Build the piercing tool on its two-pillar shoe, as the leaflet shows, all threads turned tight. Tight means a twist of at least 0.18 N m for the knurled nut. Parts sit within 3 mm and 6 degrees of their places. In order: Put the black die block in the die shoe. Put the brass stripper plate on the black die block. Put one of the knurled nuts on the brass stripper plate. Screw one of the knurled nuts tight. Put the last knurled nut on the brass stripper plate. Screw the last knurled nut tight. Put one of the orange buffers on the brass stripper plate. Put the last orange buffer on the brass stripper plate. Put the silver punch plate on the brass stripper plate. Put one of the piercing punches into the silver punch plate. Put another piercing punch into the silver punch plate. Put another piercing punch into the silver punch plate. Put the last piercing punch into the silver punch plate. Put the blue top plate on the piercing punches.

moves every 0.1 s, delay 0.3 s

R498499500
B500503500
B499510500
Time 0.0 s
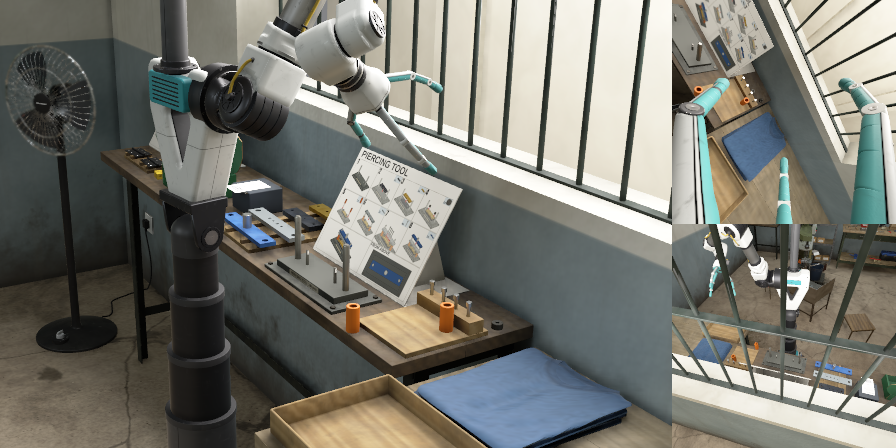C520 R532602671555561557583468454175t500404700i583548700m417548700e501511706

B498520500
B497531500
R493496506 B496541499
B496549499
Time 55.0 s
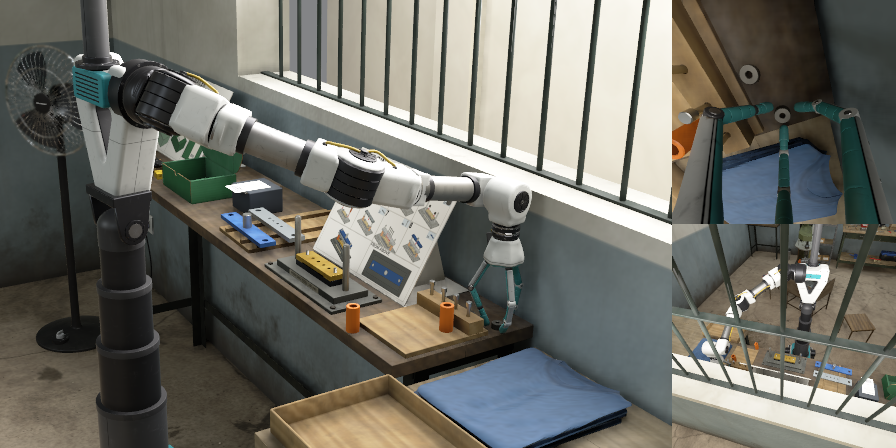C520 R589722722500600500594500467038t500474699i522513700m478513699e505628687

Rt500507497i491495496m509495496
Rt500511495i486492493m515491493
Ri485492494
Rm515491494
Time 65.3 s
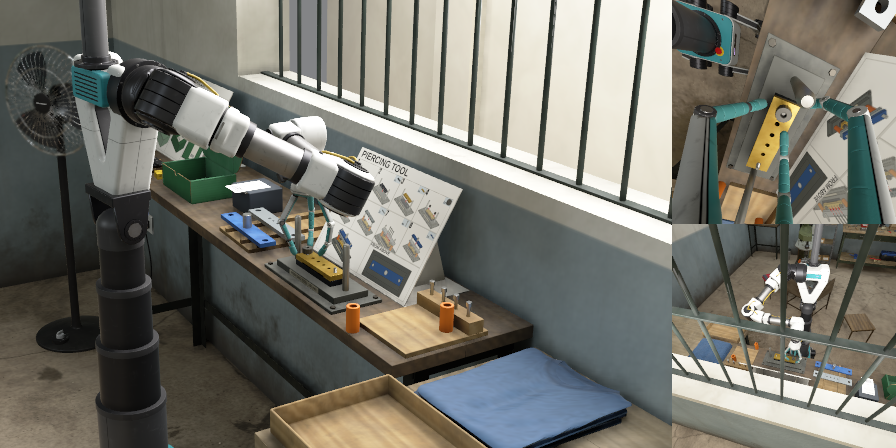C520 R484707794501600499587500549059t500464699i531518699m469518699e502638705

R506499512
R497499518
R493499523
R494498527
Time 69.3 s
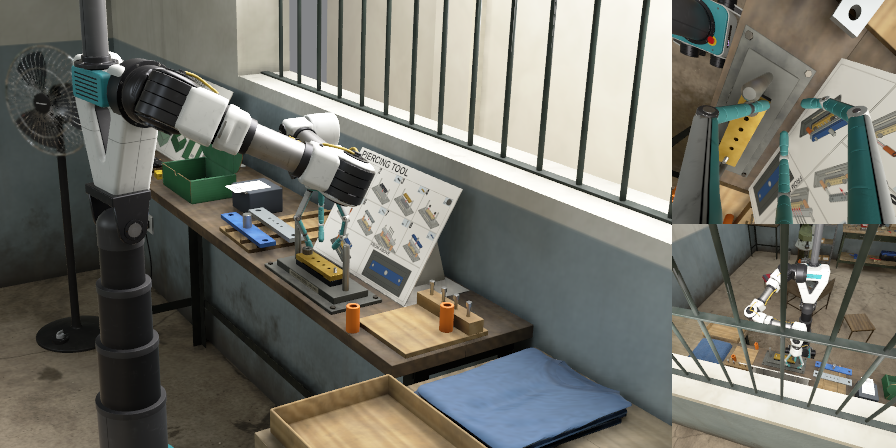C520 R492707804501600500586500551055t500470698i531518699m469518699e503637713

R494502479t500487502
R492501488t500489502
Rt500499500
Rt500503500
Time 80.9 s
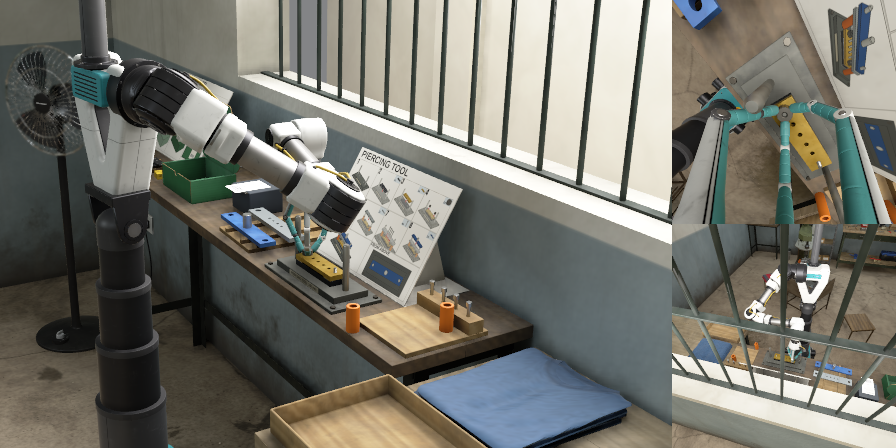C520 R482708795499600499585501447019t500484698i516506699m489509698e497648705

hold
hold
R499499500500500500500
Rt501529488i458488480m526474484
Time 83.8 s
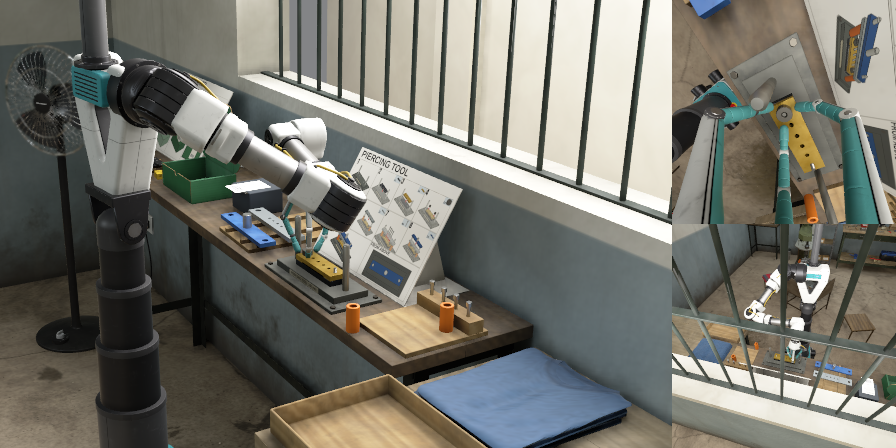C520 R483708795500600499596500472037t500475700i522513700m478513699e499645705

R498499500500460500500
R499499500500479500500
hold
hold
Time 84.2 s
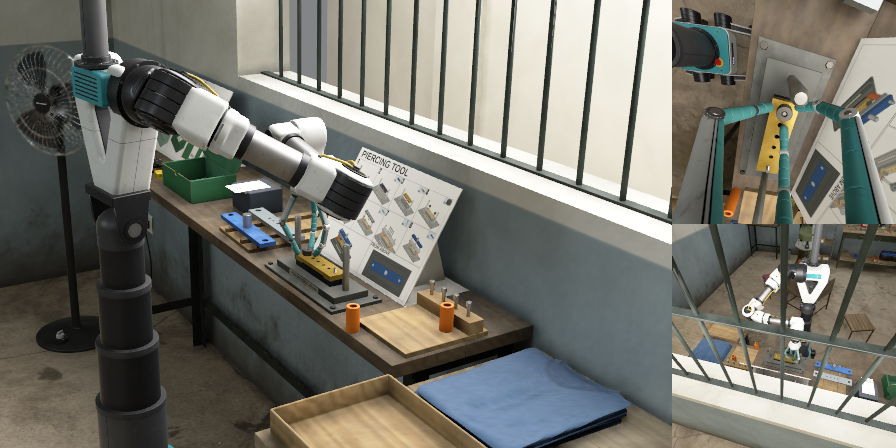C520 R483708794501600500591500541037t500475700i522513700m478513699e502639705

hold
Rt500501500i499499500
Rt500507500i495497500m505497500
Rt500512500i490494500m510494500
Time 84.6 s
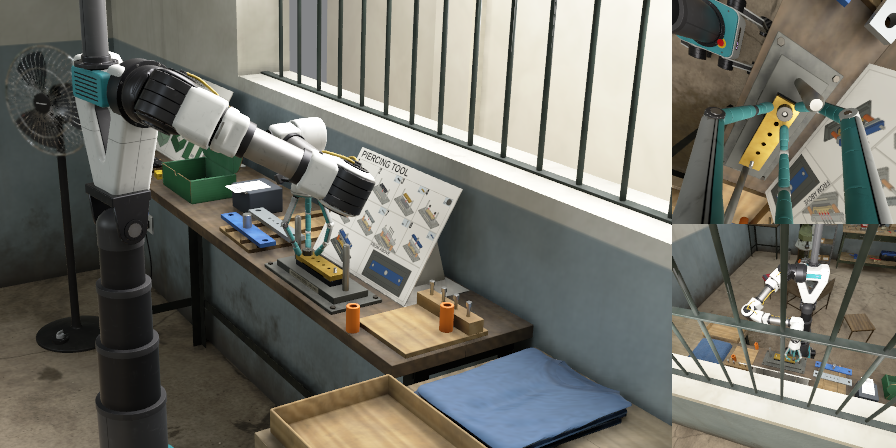C520 R483708794500600500586500551037t500475700i522513700m478513699e502639705

Rt500511500i490494500m510494500
Rt500501500i500500499m504498500
Rt500504498i496497498
Rt500516494i481488492m516491493
Rt500528489i467480485m530483485
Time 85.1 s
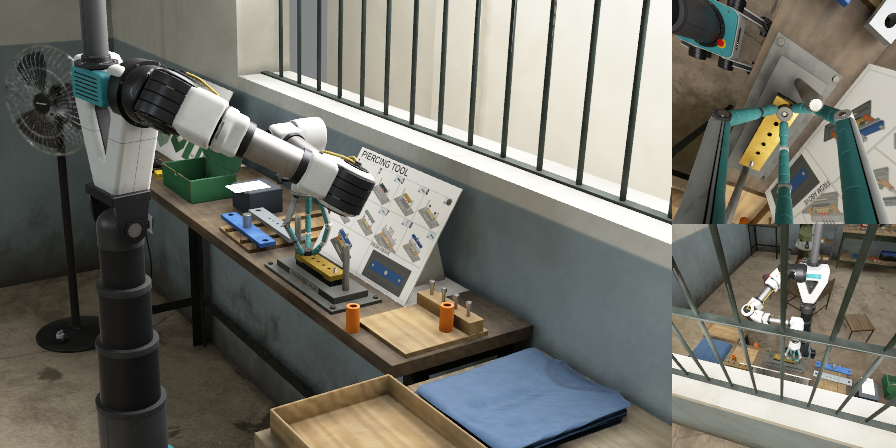C520 R483708794500600500586500551022t500483701i517510701m486508700e502639705

Rt500534485i459476478m538478479
R499498500500504500500t500529488i464479482m532481483
R499498500500511500500t500524491i468481486m527483487
R499498500500517500500t500527490i465479483m531480484
R499498500500520500500t500530488i460478480m534478481
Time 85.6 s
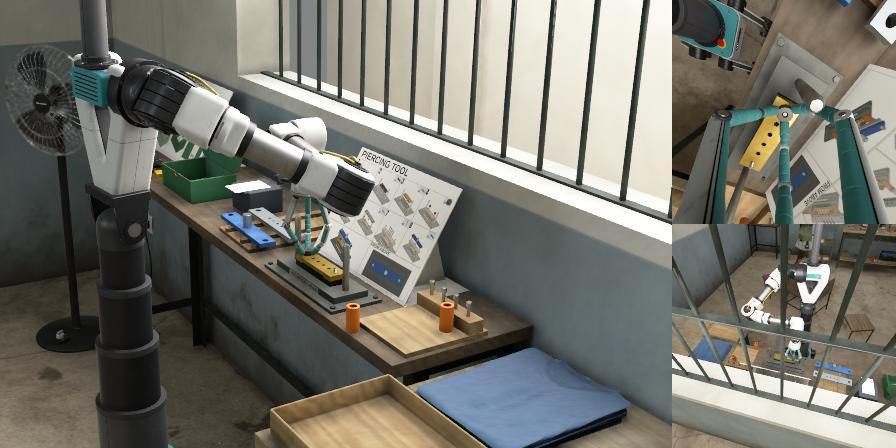C520 R483708794500600500586500551019t500485699i516509699m488508699e502639705

R499498501500519500500t500532487i457478478m535476480
R499498501500518500500i456480478m533475480
R499498501500516499500i456482479m532474481
R499498502500515499500i454484479m530473481
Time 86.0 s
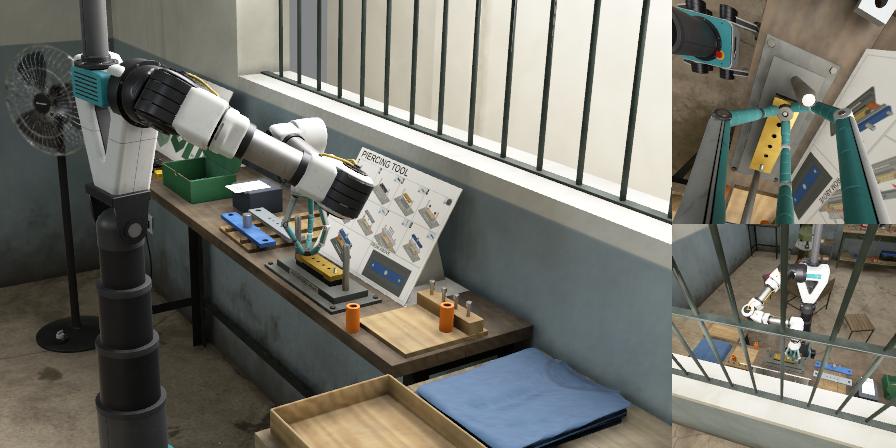C520 R483708794500600500595500532019t500485699i518506699m491510698e501641705

R499498502500515500500i453486479m529472482
R499498502500515500500i452487478m527470481
R499498502500514500500i451488478m527469481
R499498502500511499500
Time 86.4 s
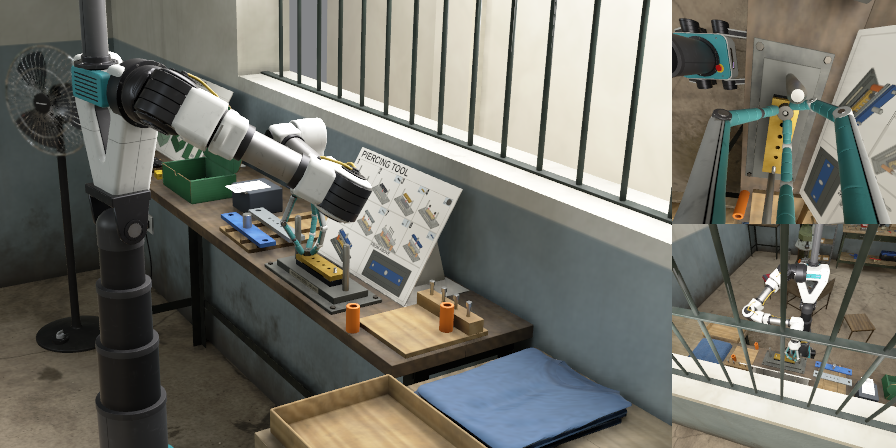C520 R483708794500600499599500515019t500485699i520504700m493511698e500642705

R499498502500508499500t501532487i451490478m526468481
R499498502500506500500
R500498502500506500500t501532487i450491478m525466481
R499499500500500500500t501531487i449492478
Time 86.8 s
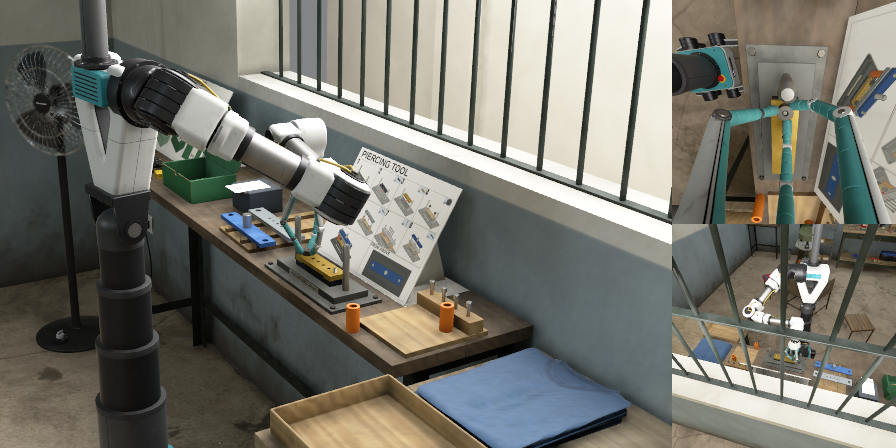C520 R483708794500600499600500502019t500485699i519504700m493510698e499644705

Rt501531487m531476481
Ri462477479m528498487
hold
hold
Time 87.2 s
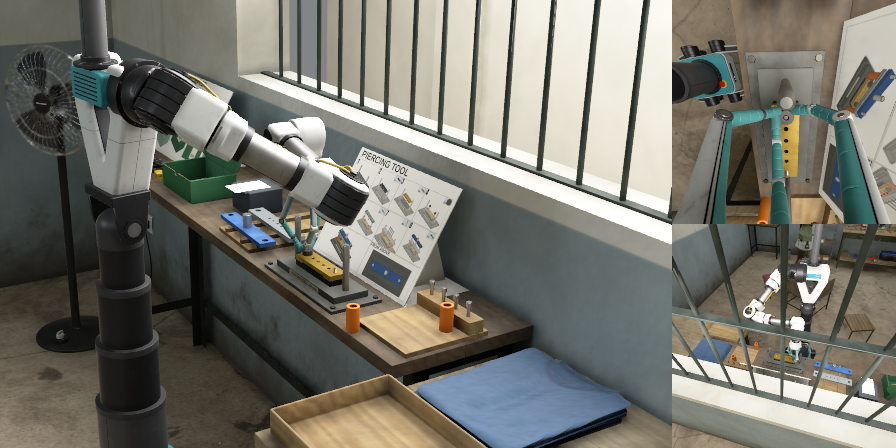C520 R481708796499600500600501501012t500491697i510511699m494488693e499644706

R500499497500500500500t500525490i467482482m530498488 B500500500
Rt500524490m530496487
hold
Rt500523490m531495486
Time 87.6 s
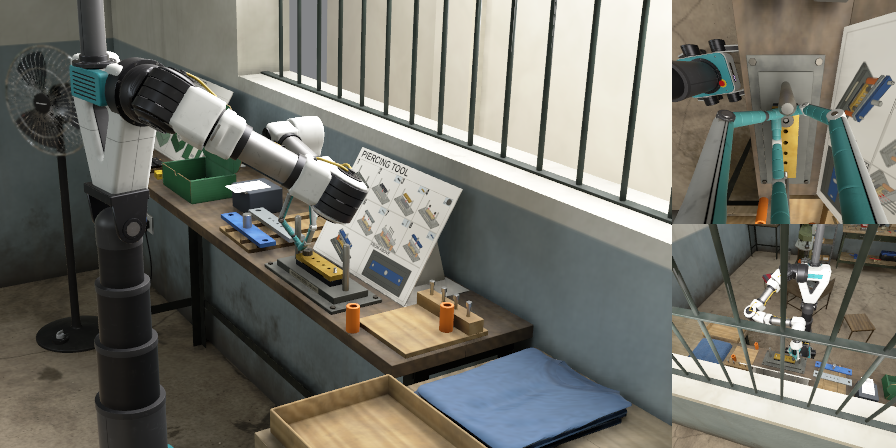C520 R481707797499600501600501501003t500494696i506498696m494490693e499644705

R500499499500500500500
hold
Ri469486484
Ri470486484
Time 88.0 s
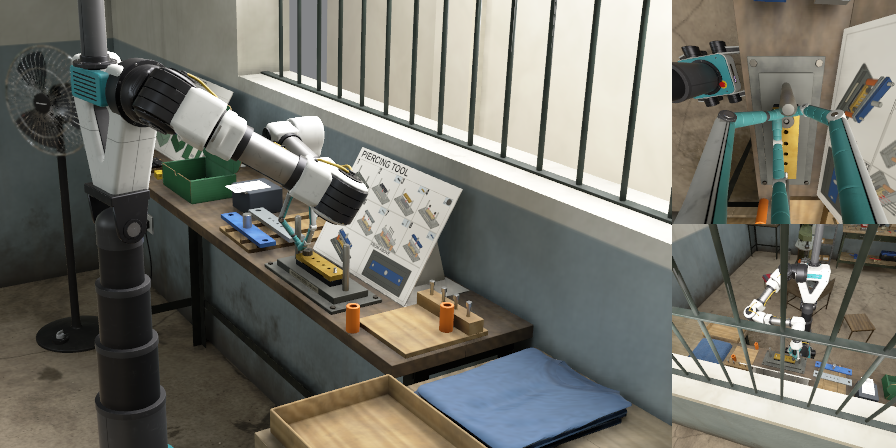C520 R480707797499600501600501501001t500495696i505499696m494491694e499644706

Rt500522489i471487484m530495486
R499499500500500500500t500521489
Ri472487484m529496486
Rt500520489i472488484
Ri473487484m528496486
